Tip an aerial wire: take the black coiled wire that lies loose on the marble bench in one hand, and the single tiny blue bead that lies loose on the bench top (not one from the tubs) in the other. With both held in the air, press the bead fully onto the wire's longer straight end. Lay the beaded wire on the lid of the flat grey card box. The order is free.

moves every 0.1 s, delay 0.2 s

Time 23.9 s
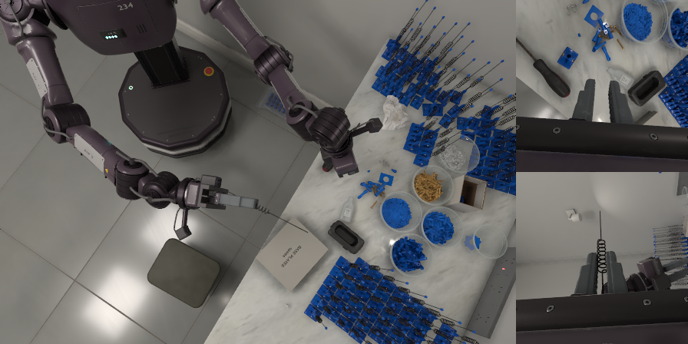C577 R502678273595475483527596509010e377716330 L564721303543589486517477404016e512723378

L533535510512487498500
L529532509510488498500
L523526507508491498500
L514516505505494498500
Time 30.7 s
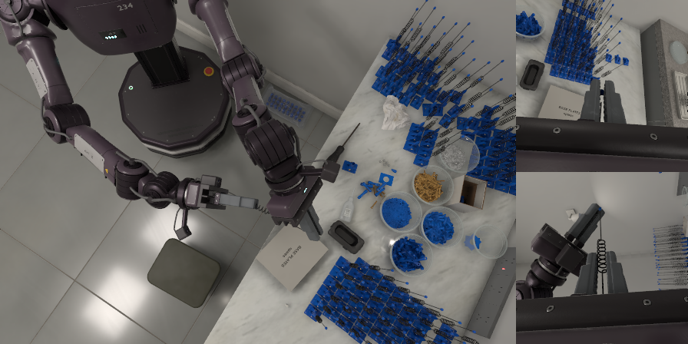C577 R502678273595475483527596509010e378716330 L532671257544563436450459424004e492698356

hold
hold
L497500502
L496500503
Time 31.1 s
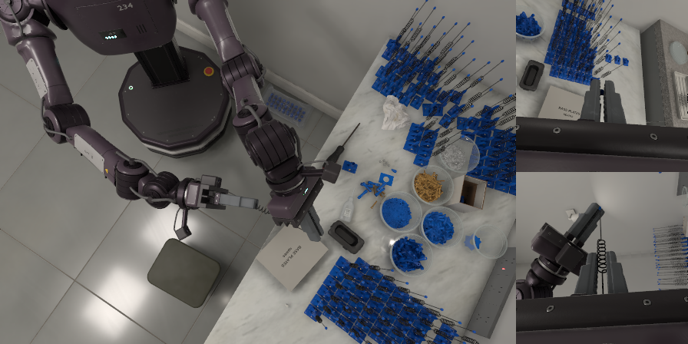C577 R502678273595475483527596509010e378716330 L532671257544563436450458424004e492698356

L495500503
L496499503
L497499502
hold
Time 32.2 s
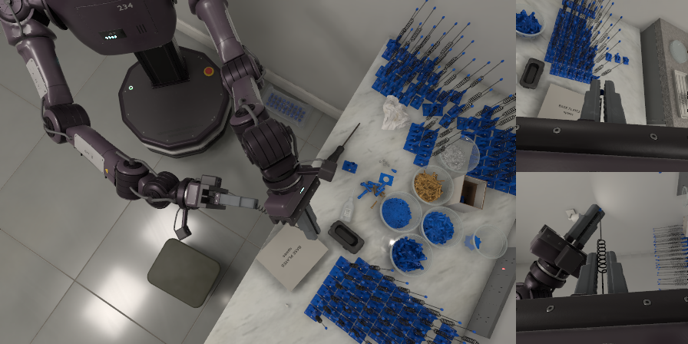C577 R502678273595475483527596509010e378716330 L530671257544563436450458424004e492699356

L497499502
hold
hold
hold
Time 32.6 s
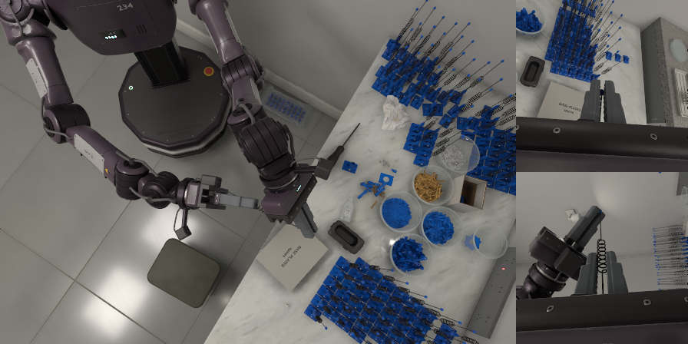C577 R502678273595475483527596509010e378716330 L529672258544563436450459424004e492700356

L498499502
L497499502
L496499502
L496499503
L496500503
hold
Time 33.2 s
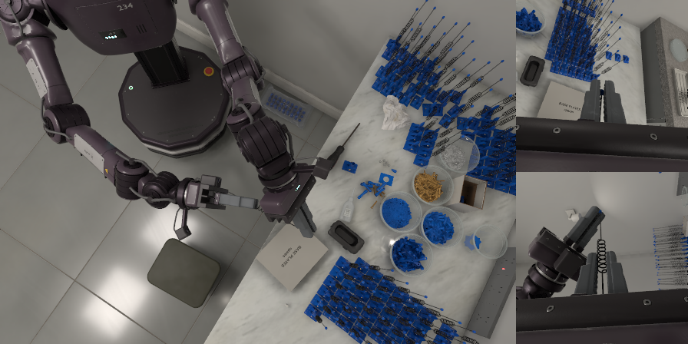C577 R502678273595475483527596509010e377716330 L528672258545563436450458424004e492701356

hold
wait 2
L497499502500500501512
L498499501
L498499501501500500500
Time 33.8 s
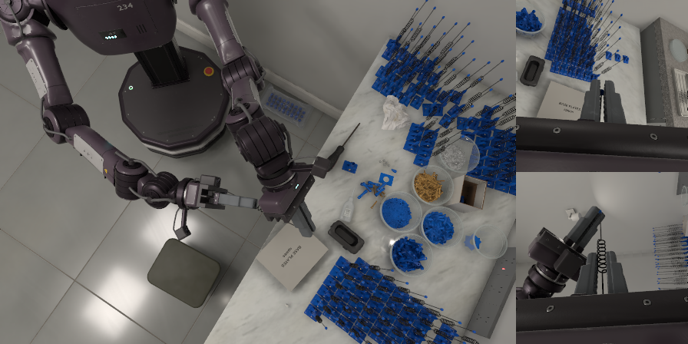C577 R502678273595475484527596509010e377716330 L528672259545563436450458424004e492701357

hold
hold
hold
hold
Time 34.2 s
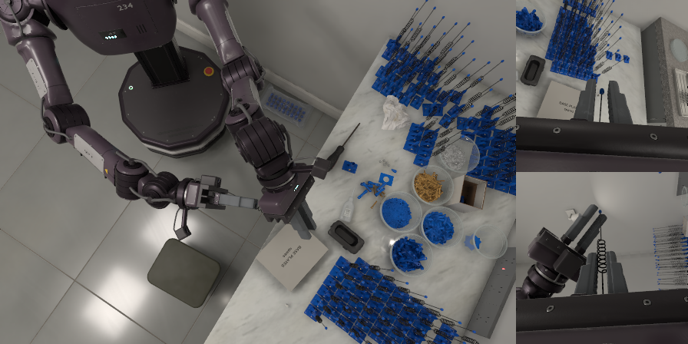C577 R502678273595475483527596509010e378716330 L528672259545563437450459424016e492701356

L497495505500500500508
L494491508
L492488511
L490487514
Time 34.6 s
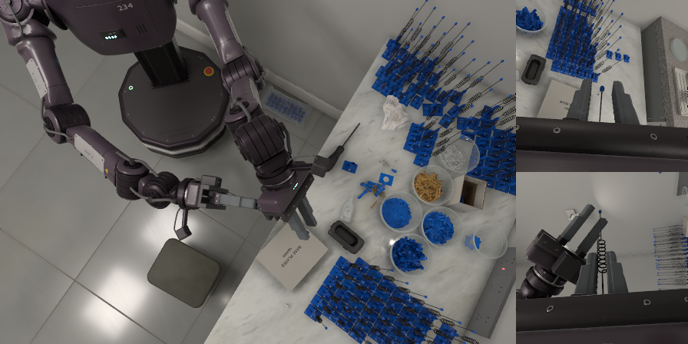C577 R502678273595475483527596509010e378716330 L527671260545563437450459424024e492701356

L489487515499500500500
L488489515498500501500
L485498512493501503500
L482507509487502506500
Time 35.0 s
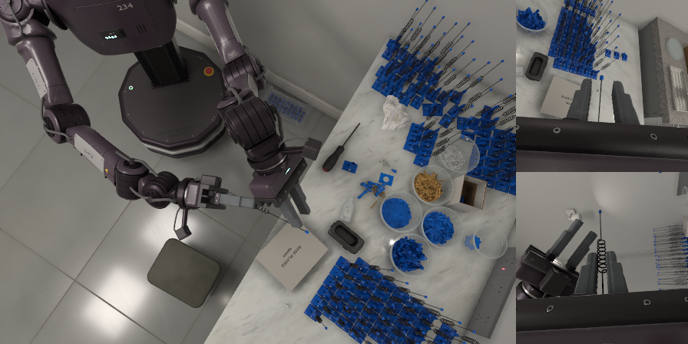C577 R502678273595475483527596509010e378716330 L522665266544562435450457425024e493702357

L481512508484503507500
L481512508484503507500
L481513508485503508500
L482512507486503508500
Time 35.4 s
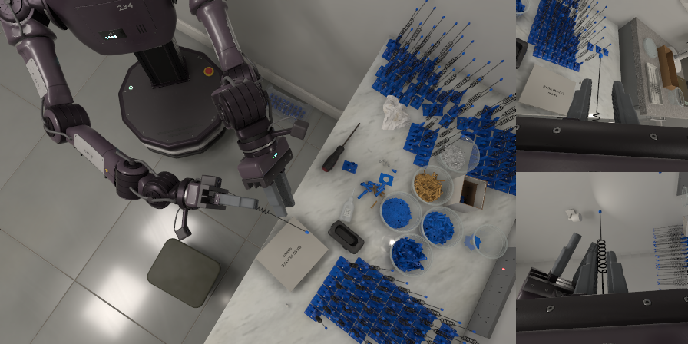C577 R502678273595475483527596509010e378716330 L516669269537552423452439437024e491714359

L485511503488502507500
L489510499490502505500
L495508496495501503500
L499504495
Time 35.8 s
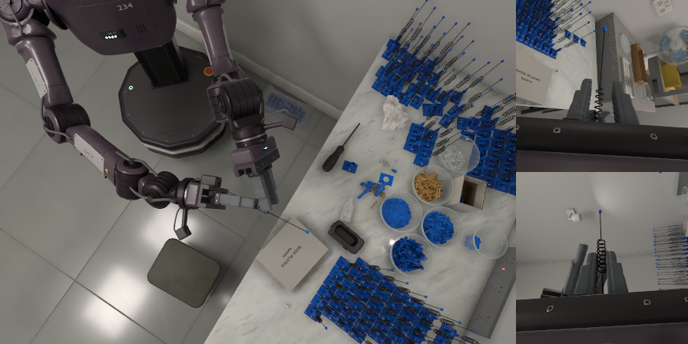C577 R502678273595475483527596509010e378716330 L509675271528537411458422454024e479732362

L500501497500500500500
hold
hold
L498498501500500500476
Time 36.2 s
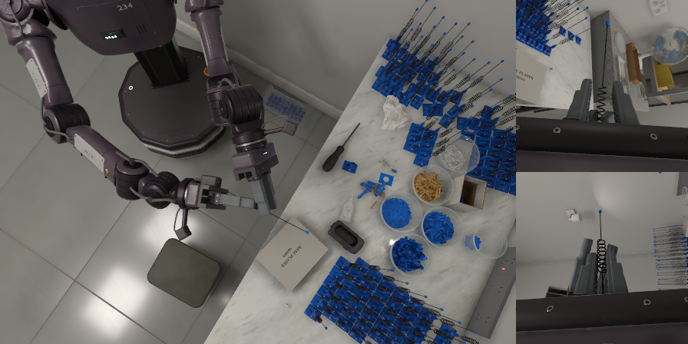C577 R502678273595475483527596509010e378716330 L509677269527536411459421455024e477732362

hold
hold
L499499501
hold
hold
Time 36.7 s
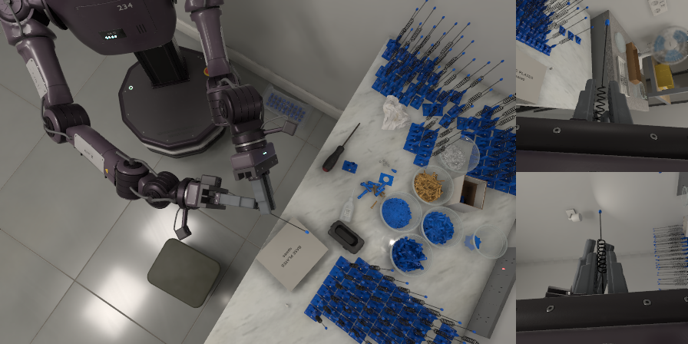C577 R502678273595475483527596509010e378716330 L509677269527536411459421455011e477732362

hold
hold
R498499501500500500518
hold
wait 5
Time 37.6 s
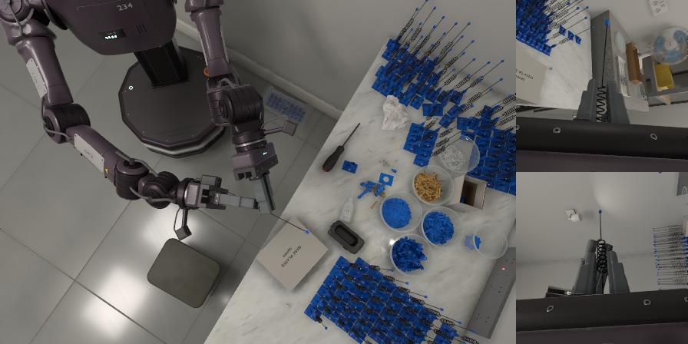C577 R502678273595475483527596509020e378716330 L509677269527536411459421455010e477732362

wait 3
R494500503
R488501504 L499499500
R483503504 L501498499
R478505504 L503498498
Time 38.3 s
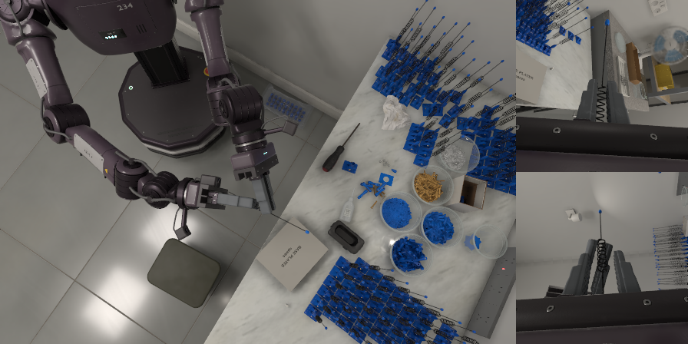C577 R501678273595475483526596509028e377717330 L509677269527536411459421455010e477732362

R469506506 L508497496
R462508508 L513496493500500499500
R464508508 L516500491502502497500
R471506507 L516507490504504495500
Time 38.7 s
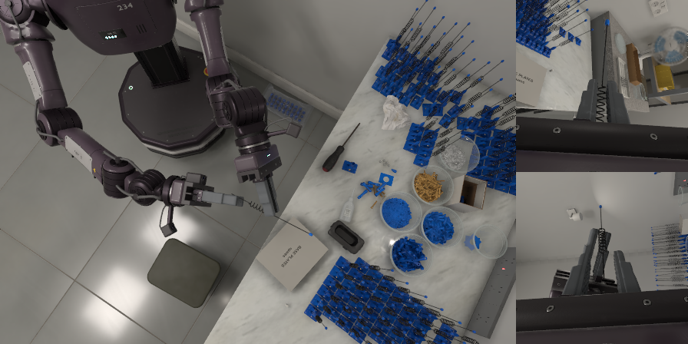C577 R492681275595475483527596509028e368723330 L511676267527536411459421455010e477731361

R484503504 L512517492507506492500
R495501502 L507525494510509490500
L505528495511510489500
L504528495510510489500
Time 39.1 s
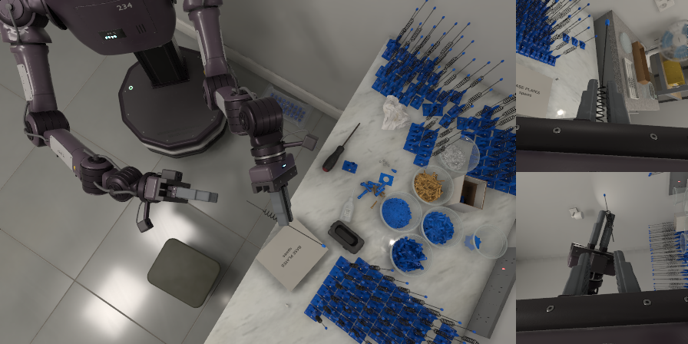C577 R479684277595475483527596509028e357729332 L518680263525541412450427453010e476728360

L503527495510511489500
L503527495510511490500
L504527496510511490500
L504527496510512490500
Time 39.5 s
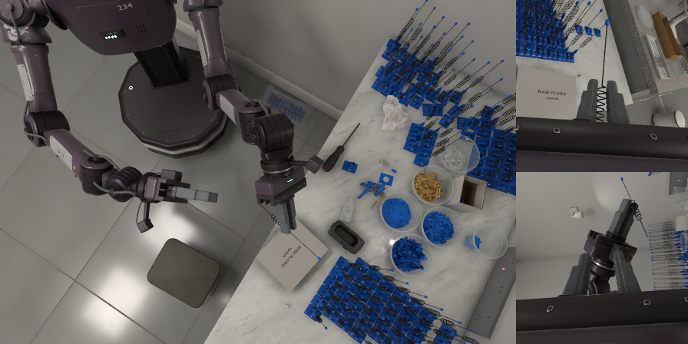C577 R479684277595475483527596509028e357729332 L520694260517553417429448452010e476729360

L504527495509513490500
L504527495509513491500
L503527496509513491500
L503526496508513491500
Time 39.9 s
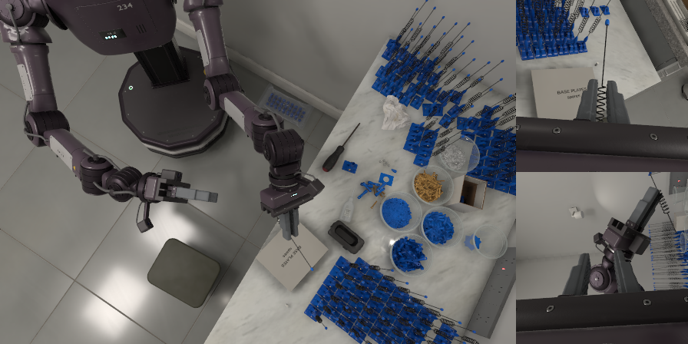C577 R479684277595475483527596509028e357729332 L523707257511563423415466461010e478727360

L504527496508514491500
L504527496508514492500
L504526496508514492500
L504526496507514492500
